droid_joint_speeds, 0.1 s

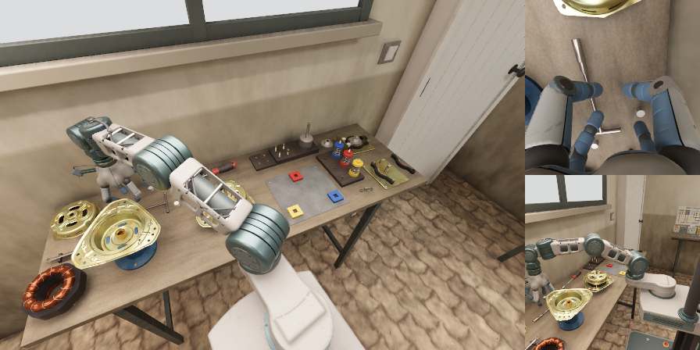R joints -4 -28 55 47 -1 78 93, 670 289 907, 0 0 -100, 50 -87 0, 79, tips 0 -33 157, 33 0 157, 0 65 159, -33 0 157. Torso joints 558. Base. Camera 10 124 1531, 60 -34 -73, -49 -87 0

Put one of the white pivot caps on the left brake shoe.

[0.00, 0.00, 0.00, 0.00, 0.00, 0.00, 0.00, 0.47, 0.000, 0.000, 0.000, 0.000, 0.000, 0.000, 0.000, 0.021, -0.003, 0.000, 0.000, 0.000, 0.000, 0.000, 0.000, 0.00]
